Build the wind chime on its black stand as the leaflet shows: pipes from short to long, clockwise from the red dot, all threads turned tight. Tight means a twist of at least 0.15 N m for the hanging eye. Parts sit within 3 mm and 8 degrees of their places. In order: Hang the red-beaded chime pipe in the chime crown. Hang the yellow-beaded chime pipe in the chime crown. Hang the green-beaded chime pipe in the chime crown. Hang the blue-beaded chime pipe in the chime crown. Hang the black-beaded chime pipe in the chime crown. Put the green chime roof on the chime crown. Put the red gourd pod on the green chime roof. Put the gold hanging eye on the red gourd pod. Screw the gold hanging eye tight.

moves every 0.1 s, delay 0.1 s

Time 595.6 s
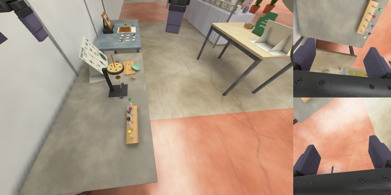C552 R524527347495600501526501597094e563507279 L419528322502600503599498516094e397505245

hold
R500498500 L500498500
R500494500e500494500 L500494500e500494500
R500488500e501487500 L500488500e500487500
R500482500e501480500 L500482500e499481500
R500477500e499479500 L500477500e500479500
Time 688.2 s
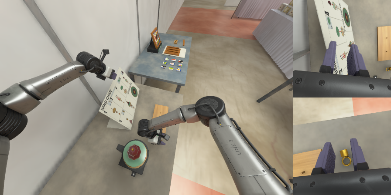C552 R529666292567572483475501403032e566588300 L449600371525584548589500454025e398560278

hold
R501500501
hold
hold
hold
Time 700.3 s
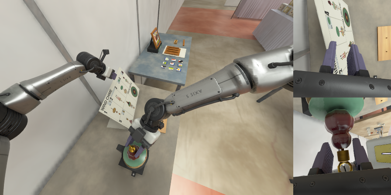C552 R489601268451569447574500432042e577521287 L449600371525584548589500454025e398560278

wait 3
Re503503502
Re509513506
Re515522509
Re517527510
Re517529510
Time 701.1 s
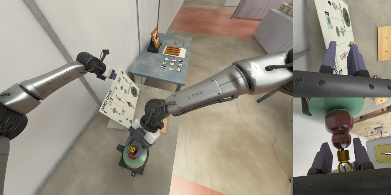C552 R489601268451569447574500432042e581526289 L449600371525584548589500454025e398560278

Re516531510
Re515533509
Re514534508
Re512535507
R500500500504500496500e502515504
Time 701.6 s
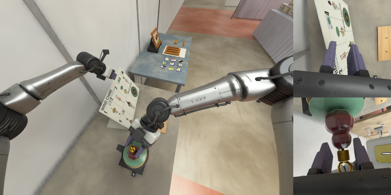C552 R489601268451569447574500432042e589542294 L449600371525584548589500454025e398560278

R500500500509501491500
R499499499513500488500
R499499499514500487500
R499499499514500487500
R500499499514500487500
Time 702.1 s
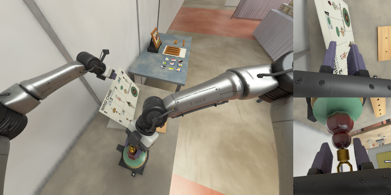C552 R489601268462583459573500432042e583535293 L449600371525584548589500454025e398560278

R500499499514500487500
R500498500514500487500
R500498500514500488500
R499498500514500488500
R500498499513500487500
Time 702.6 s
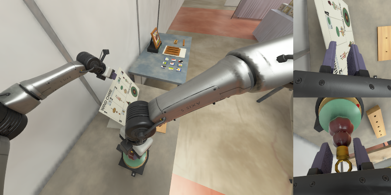C552 R489600268483597482573500432042e567515284 L449600371525584548589500454025e398560278

R500497499513499487500
R500498500510484491500e481493493
R499499500505464497500e500514512
R500500500501450500500
R500500500501446500500
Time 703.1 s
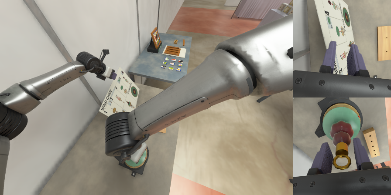C552 R488600268500600499587500451042e556509279 L449600371525584548589500454025e398560278

R500500500500446500500
R500500500500446500500
R500500501500446501500
R500500500500446500500
R500500500500446500500
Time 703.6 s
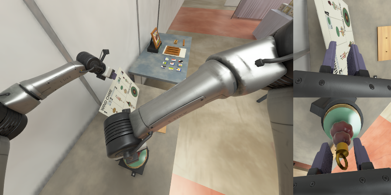C552 R488599268500600500590500543042e561520288 L449600371525584548589500454025e398560278

R500500500500446500500e503517509
R500501500500446500500
R500500500500446500500
R500500499500446500500
R500500500500446500500e502515507
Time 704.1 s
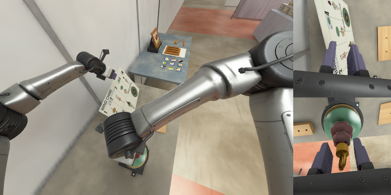C552 R488599268500600500516500599042e563530293 L449600371525584548589500454025e398560278

R500501500500446500500
R500500500500446500500
R500500500500446500500e501515505
R500500500500446500500
R500500500500446500500
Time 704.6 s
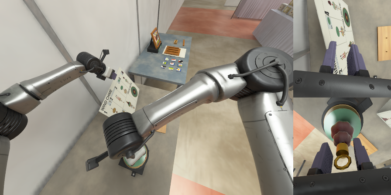C552 R488599268500600500429500570042e563538297 L449600371525584548589500454025e398560278

R500500500500446500500e500513504
R500500500500446500500
R500500500500446500500
R500501500500445500500e499511503
R499500500500445500500
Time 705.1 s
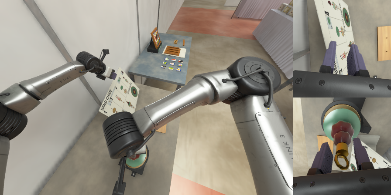C552 R489599268500600500402500482042e564545299 L449600371525584548589500454025e398560278

R500500500500446500500
R500500500500447500500
R500500500500461500500
R500500500500481500500
hold
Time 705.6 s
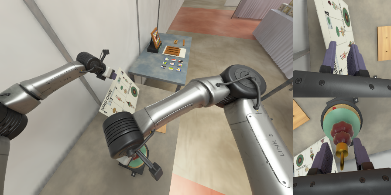C552 R488599268500600500453499412042e564552300 L449600371525584548589500454025e398560278

R500500500500500500470
hold
hold
hold
hold
hold
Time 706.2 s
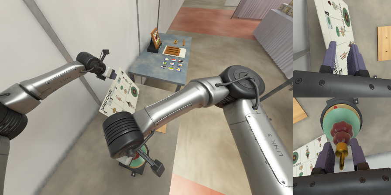C552 R488599268500600499456499410029e564552300 L449600371525584548589500454025e398560278

hold
hold
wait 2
R500501500500522500500
R500502500500545500500e499489497
R500503500500556499500
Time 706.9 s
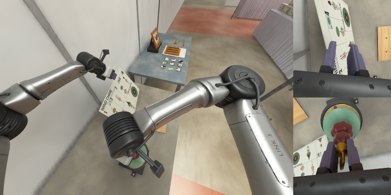C552 R488599268500600499448499415021e564552300 L449600371525584548589500454025e398560278

R500503499500556499500
R500503499500556500500
R500503499500557500500e499487496
R500503499500557500500
R500503499500557500500
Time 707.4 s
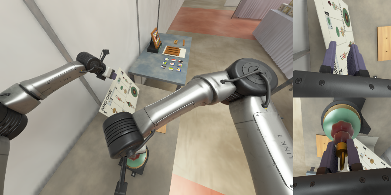C552 R488599268500600500400500497021e564545299 L449600371525584548589500454025e398560278

R500503499500557500500e499486496
R500504499500557500500
R499504499500556500500
R499504499499556500500e497485494
R499504499499557500500
